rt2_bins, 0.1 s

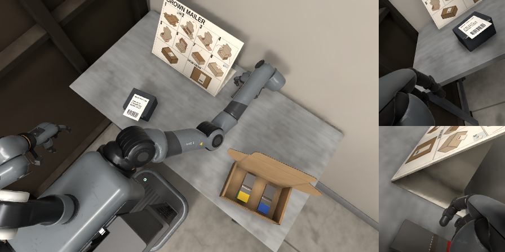R -13 -788 832, -5 1 -100, 98 -21 -6, 37, tips 17 10 116, 27 83 116, 6 44 75, -13 41 67. L 376 -43 953, 0 5 -100, -38 93 5, 52, tips 17 0 124, 28 -93 125, 6 -44 75, -13 -41 67. Base. Camera -153 -211 1827, 20 -24 -95, -74 -67 1

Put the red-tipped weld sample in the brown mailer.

0 128 128 124 128 128 128 166 128 130 128 128 126 128 128 128 128 128 128 128 128 128 128 128 128 128 118 128 128 128 128 128 128 128 128 128 128 128 128 128 128 128
